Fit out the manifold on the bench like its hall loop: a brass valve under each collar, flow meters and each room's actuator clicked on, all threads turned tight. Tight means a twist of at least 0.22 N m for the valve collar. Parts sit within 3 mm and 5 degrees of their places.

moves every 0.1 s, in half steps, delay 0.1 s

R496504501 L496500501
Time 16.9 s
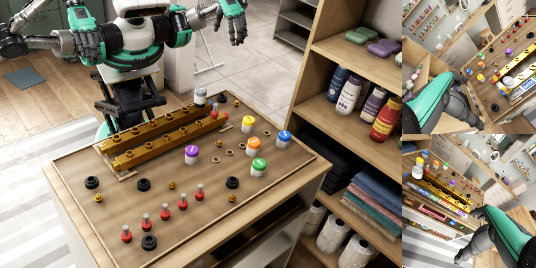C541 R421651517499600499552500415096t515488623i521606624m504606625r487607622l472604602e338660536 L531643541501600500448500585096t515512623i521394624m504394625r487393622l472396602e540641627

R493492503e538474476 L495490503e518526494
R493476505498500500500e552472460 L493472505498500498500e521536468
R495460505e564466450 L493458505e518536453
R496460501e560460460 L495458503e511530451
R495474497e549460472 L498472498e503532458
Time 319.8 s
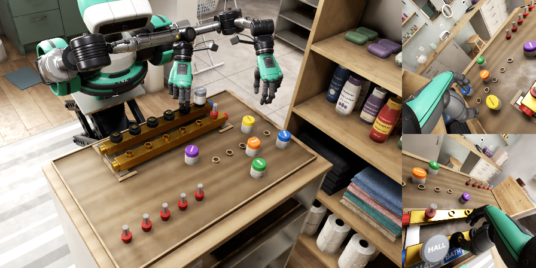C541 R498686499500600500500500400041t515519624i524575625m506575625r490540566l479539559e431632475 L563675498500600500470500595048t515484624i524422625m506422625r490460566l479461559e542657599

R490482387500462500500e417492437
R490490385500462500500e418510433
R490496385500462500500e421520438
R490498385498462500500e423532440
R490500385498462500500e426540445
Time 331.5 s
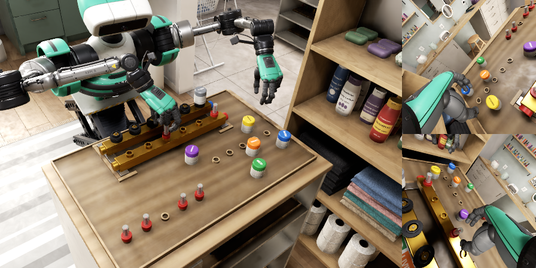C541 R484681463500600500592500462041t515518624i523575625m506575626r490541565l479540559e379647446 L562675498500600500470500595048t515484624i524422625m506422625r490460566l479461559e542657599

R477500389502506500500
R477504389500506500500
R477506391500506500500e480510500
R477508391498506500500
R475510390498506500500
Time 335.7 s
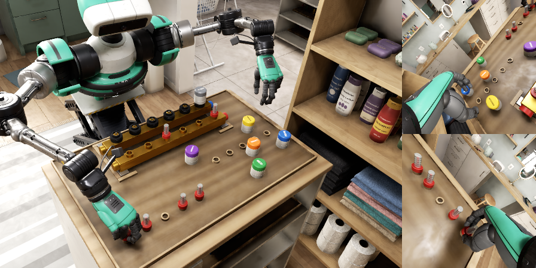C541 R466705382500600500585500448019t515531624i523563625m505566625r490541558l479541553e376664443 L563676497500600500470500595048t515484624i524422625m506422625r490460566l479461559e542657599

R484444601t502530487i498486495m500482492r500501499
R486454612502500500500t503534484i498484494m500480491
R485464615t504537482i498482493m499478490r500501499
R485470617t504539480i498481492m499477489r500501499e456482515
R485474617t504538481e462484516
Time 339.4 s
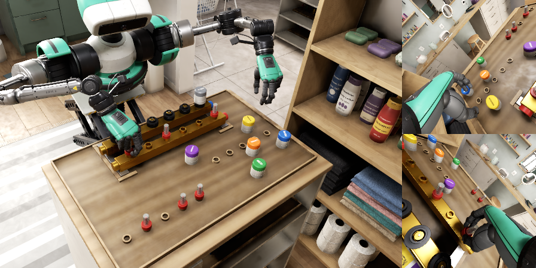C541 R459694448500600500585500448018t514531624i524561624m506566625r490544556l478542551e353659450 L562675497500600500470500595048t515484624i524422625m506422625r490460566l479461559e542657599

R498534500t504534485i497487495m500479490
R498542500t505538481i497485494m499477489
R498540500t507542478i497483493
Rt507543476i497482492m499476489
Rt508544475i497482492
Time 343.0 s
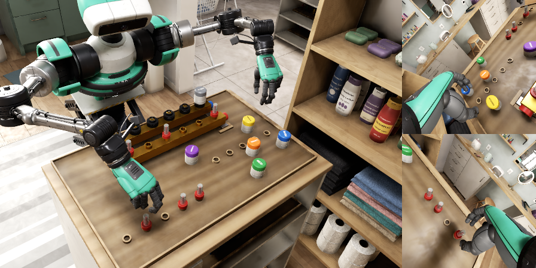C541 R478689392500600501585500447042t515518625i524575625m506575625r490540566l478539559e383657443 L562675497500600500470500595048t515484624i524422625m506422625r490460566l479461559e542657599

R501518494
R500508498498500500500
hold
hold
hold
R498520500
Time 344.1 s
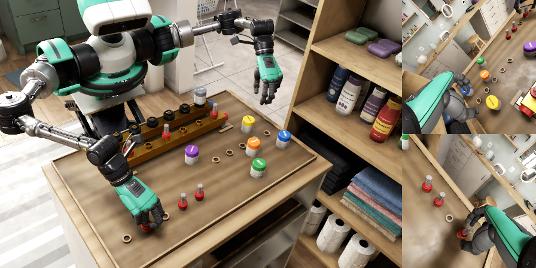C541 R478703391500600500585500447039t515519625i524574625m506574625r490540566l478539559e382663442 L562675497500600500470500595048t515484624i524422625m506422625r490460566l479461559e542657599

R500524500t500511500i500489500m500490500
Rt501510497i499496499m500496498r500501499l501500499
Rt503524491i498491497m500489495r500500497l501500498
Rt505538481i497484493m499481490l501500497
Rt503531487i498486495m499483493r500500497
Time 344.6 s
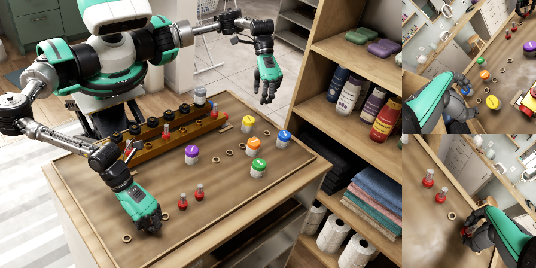C541 R478707391500600500585500447020t516531623i523564625m506566625r490540564l479539558e382664442 L562675497500600500470500595048t515484624i524422625m506422625r490460566l479461559e542657599

Rt502526490i498488496m499484494r500500497l501500498
Rr500500497l501501498
Rt502526489r500500497l500500498
Rr500500497l500500498
hold
Ri499488496r500501498l500501498
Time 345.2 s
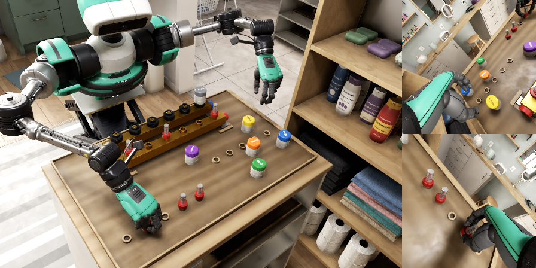C541 R478707391500600500585500447019t516531623i523564624m505566625r490540559l479539553e382664442 L562675497500600500470500595048t515484624i524422625m506422625r490460566l479461559e542657599

R499492504
R498470510
R498450530t501525490r500501499l500501499
R494442564t501527488i498487495m500483492
R491446588t501525490i498488496m501485493r500501499l500501499
R489456600t502530487i498486495m501482492r500501499e459468510
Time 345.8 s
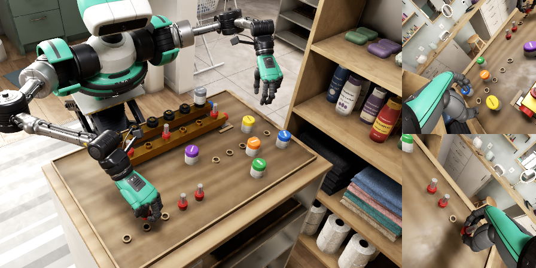C541 R478699396500600500585500447019t515531623i524564624m505566625r490541557l478541552e379661443 L563675497500600500470500595048t515484624i524422625m506422625r490460566l479461559e542657599

R488466602t503534484i498485494m500481491
R490472604t504538481i497483494m499479490r499501499
R489476606r499501499
R489476608
R489478608
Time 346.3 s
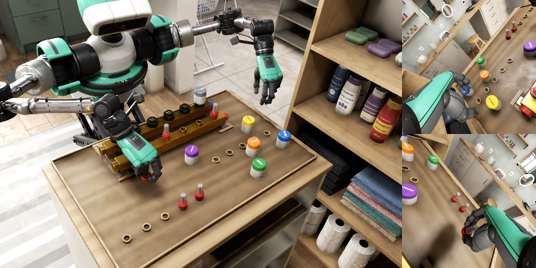C541 R475690422500600499585499447019t515531623i523563624m507566625r490542556l478542551e370656445 L562675497500600500470500595048t515484624i524422625m506422625r490460566l479461559e542657599

R488484610e490478508
R490490604e496476507
R489496598e501478506
R492504582e505486503
R494512566e508490502
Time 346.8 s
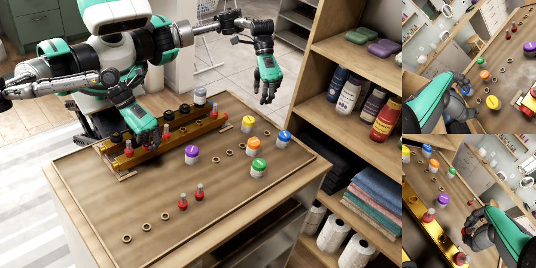C541 R473686448500600499585499447019t514531623i523563624m508566625r490543556l478542551e367652447 L562675497500600500470500595048t515484624i524422625m506422625r490460566l479461559e542657599

R497520544e508492502
R497520524
R498518510t504531486i498487495m498482491r500501499
R500510502t503525490i499490497m498485494
Rr500501500
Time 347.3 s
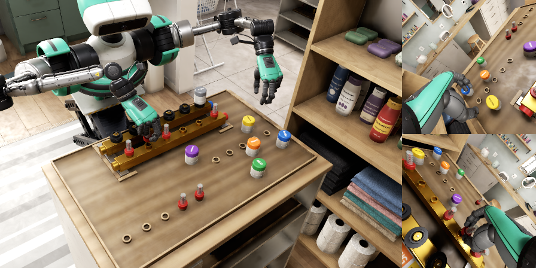C541 R471689458500600500585500447019t514531623i523563624m508566625r490543556l478542551e368651447 L562675497500600500470500595048t515484624i524422625m506422625r490460566l479461559e542657599

Rt503526489m498484493
hold
hold
hold
R500508502
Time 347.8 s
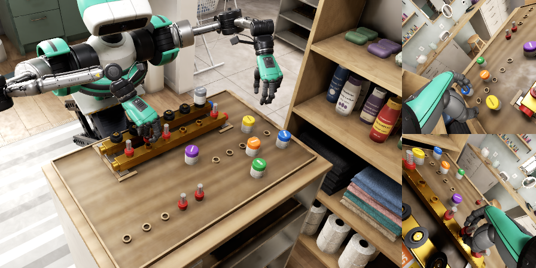C541 R472690458500600500585500447019t515531623i524564625m505566625r490543556l478542551e368651447 L562675497500600500470500595048t515484624i524422625m506422625r490460566l479461559e542657599

R500512502
R500514502
R500512500
R500514500
R500514500
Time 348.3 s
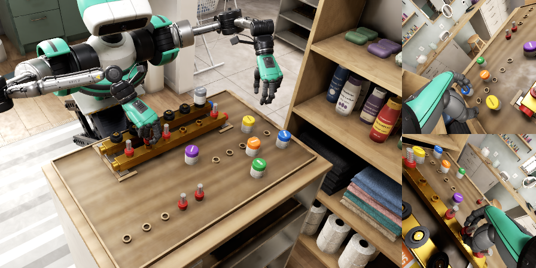C541 R472692458500600500585500447019t515531623i524564625m505566625r490543556l478542551e368652446 L562675497500600500470500595048t515484624i524422625m506422625r490460566l479461559e542657599

R500510500
hold
Rt502525490i498489496
hold
hold
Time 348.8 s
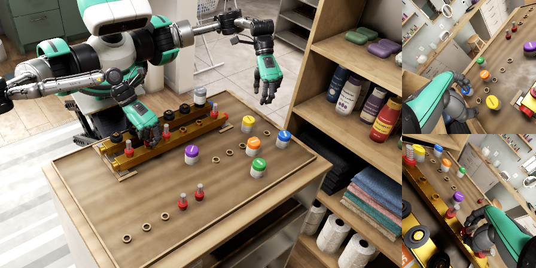C541 R472693458500600500585500447019t515531623i524564625m505566625r490543556l478542551e368653446 L562675497500600500470500595048t515484624i524422625m506422625r490460566l479461559e542657599

R498510500t502529488i498487495m500483492
R500516500m500482492
R500522502
R500522502t503530487
R498532500t504534484i497486495m500480491
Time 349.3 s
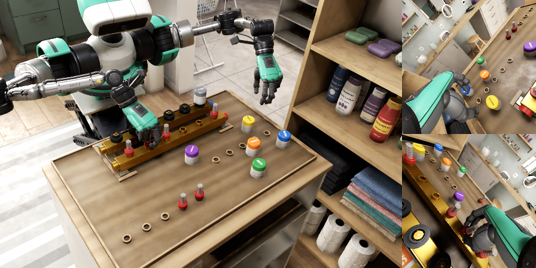C541 R472695458500600500585499447018t514531623i524563624m505566624r490543556l478542551e368653446 L562675498500600500470500595048t515484624i524422625m506422625r490460566l479461559e542657599

R500540500t505539480i497483493m500478489
R498542500t508544475i497481492
hold
hold
Rm502478491
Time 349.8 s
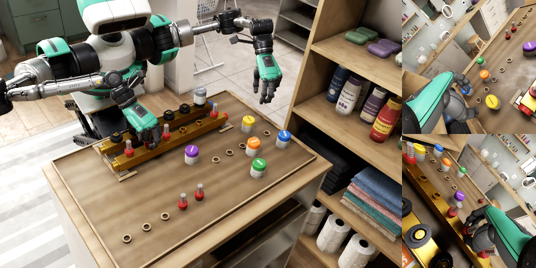C541 R472696458502600499585498447017t514532623i524562623m503565623r490543556l478542551e368654446 L562675498500600500470500595048t515484624i524422625m506422625r490460566l479461559e542657599

hold
R498528498
R500512498
R500502498
R500498500
R500498500
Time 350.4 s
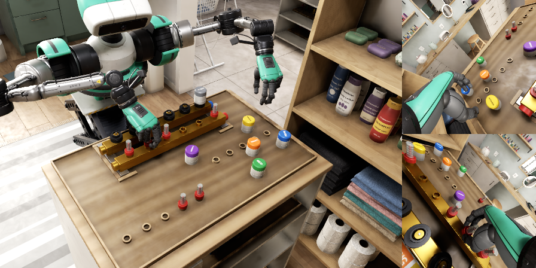C541 R472695458500600500585500447017t515532623i524562624m505566624r490543556l478542551e368654446 L562676497500600500470500595048t515484624i524422625m506422625r490460566l479461559e542657599

hold
Rt505538480i497484494m500480491
Rt506541477i496482493m500479490
Rt506540478
Rt504532485i497487495m502484493
Rt502511497i500495499m501494499
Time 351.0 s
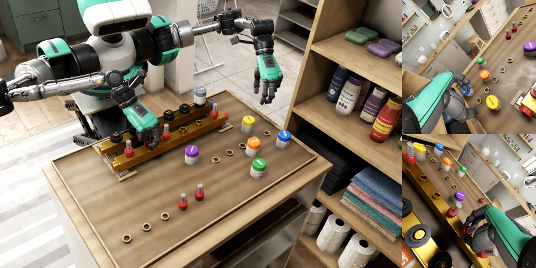C541 R472695458500600500585500448017t514532623i523563624m503566624r490543556l478542551e368654446 L563675498500600500470500595048t515484624i524422625m506422625r490460566l479461559e542657599

Rt501500500i501500500m501500500
Rt500499500i501501500m499501500
Rt500499500i501502500m500502500
Rt500499500i500502500m500502500
Rt500494500i500506500m500506500r500499501l500499501
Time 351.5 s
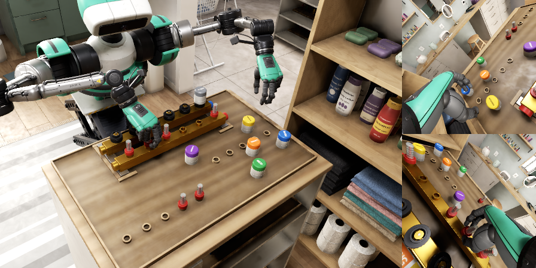C541 R472695458500600500585500447023t515528624i525565624m504568625r490543556l478542551e368654446 L562675497500600500470500595048t515484624i524422625m506422625r490460566l479461559e542657599

R500504500t500489500i500509500m501508500r500500503
Rt500492500m502506500r500499504l501498505
Ri499503501m502502501r500497505l501499504
Ri499501501m501499501r500498506
Rr500500503l501499503
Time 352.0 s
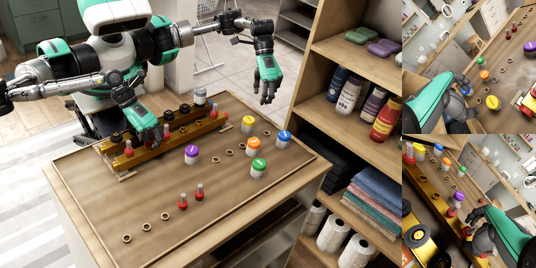C541 R472695458500600500585500447040t515519624i524574625m506575625r490541561l478540555e368654446 L562675497500600500470500595048t515484624i524422625m506422625r490460566l479461559e542657599

R500498500t500500501m501499500r500501503
R500476500r500500502l501499503
R500450500t500499501i500501500m500501500l500500502e502470509
R503424495500498500500t500499500r500499501
R509412486500496500500
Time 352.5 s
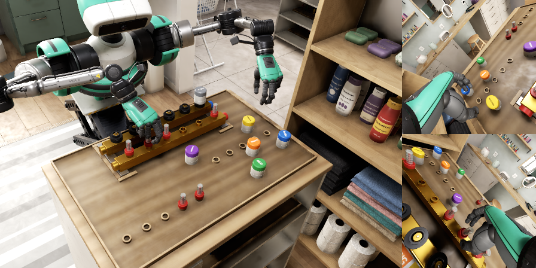C541 R472688458500600500585500447041t515518625i524575625m506575626r490541565l479539559e368652446 L562675497500600500470500595048t515484624i524422625m506422625r490460566l479461559e542657599

R525424458500494500500
R541450433500492500500
R554480413500492500500
R557500408500492500500e546498496
R557516408500492500500
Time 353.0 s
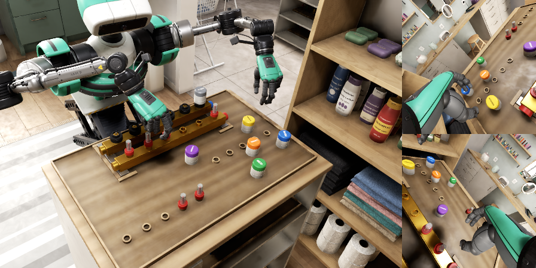C541 R481674444500600500588500453042t515518625i524575625m506575626r490540566l479539559e375648446 L562675497500600500470500595048t515484624i524422625m506422625r490460566l479461559e542657599

R554524409498492500500
R554536409498492498500
R554540411498492498500
R550546419498494500500
R544546430498494500500e557518502
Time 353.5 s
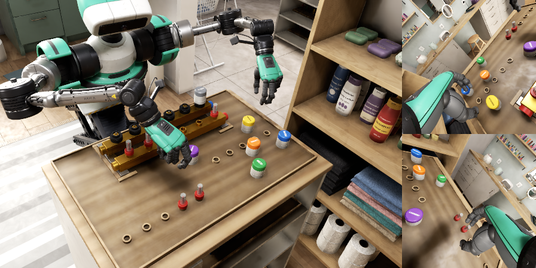C541 R494681421500600501591501459042t515518625i524575625m506575626r490540566l479539559e389652445 L562675497500600500470500595048t515484624i524422625m506422625r490460566l479461559e542657599

R535546444498494500500e546514504
R525542458
R516538475498496498500
R507530485
R503516495
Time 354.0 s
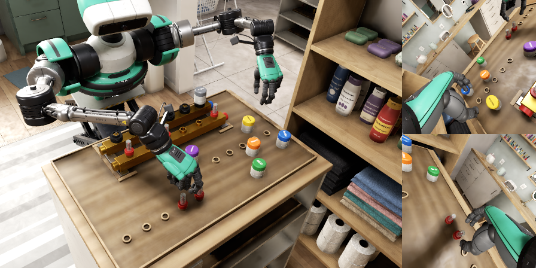C541 R501690410500600500593500463042t515518625i524575625m506575626r490540566l479539559e399657445 L563675497500600500470500595048t515484624i524422625m506422625r490460566l479461559e542657599

hold
hold
hold
hold
R498520500
R498540500
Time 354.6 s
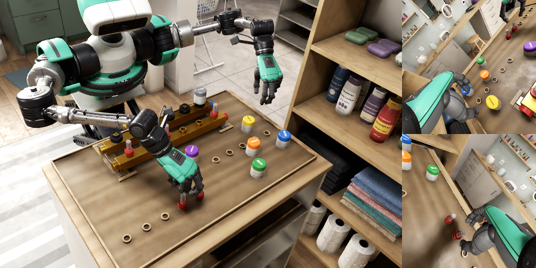C541 R502692409500600500593500463042t515518625i524575625m506575626r490540566l479539559e399658445 L562675497500600500470500595048t515484624i524422625m506422625r490460566l479461559e542657599

R498562500
R500566500t500503500i500497500m500497500
R500560500t500509500i500491500m500491500
R500544500t500513500i500488500m500487500e498506498
R500524502t501504499i500498499m500498499
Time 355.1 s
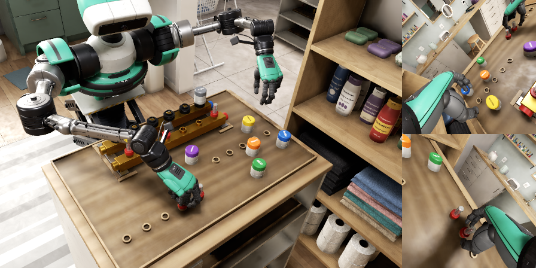C541 R502705409500600500593500463031t515523625i524570626m506570626r490540566l479539559e398664444 L562675497500600500470500595048t515484624i524422625m506422625r490460566l479461559e542657599

Rt502517495i499492498m500492497r500500498l500501499
Rt503529488i498487495m500486493r500500497l501500497
Rt504537482i498481493m499480491r500500497l501500497
R500502500t503528488i498487495m499484493r500500497l501501497
Rt502525490i498487496m500483493r500500497l501501497
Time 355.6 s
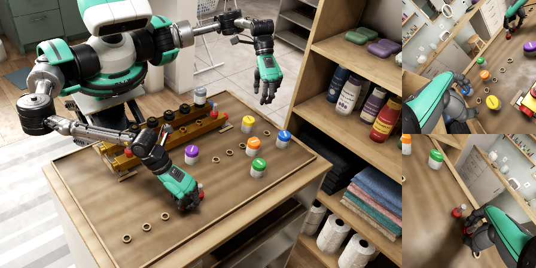C541 R502707409500600500593500463018t516532623i524563624m505567625r490540563l479539557e398664443 L562675497500600500470500595048t515484624i524422625m506422625r490460566l479461559e542657599

Rr500500497
Ri498488496r500500497l500500498
hold
Rt502526490r500501497l500500498
hold
R499490504
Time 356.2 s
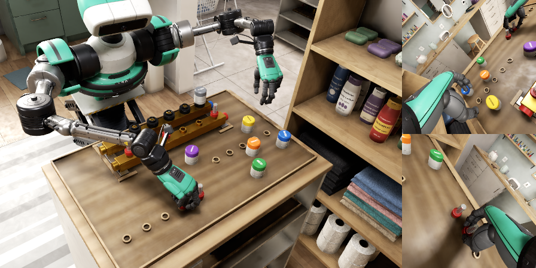C541 R502707409500600500593500463018t516532623i524563624m506567625r490540558l479540553e398664443 L562675497500600500470500595048t515484624i524422625m506422625r490460566l479461559e542657599

R498468510r499501499l500501499
R497448532
R496444567t503528488i497488496m499482493r500502499
R495450591t502526489i498489496m499483493l500501499
R494458603t503530487i498487496m499481492e483462504
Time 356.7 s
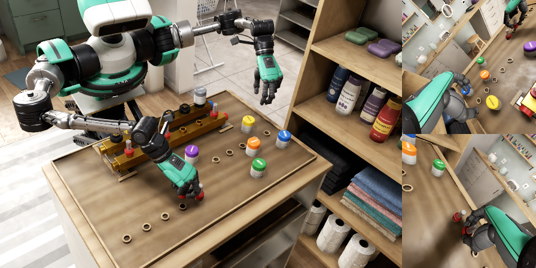C541 R501699416501600500593499463018t516531623i524563624m506567625r490542556l478541551e396660444 L562675497500600500470500595048t515484624i524422625m506422625r490460566l479461559e542657599

R494466605t504534483i497484494m499479490e484460507
R493470607t504538480i497482493m499477489
R493476609t504537481
R495478609
R495482609
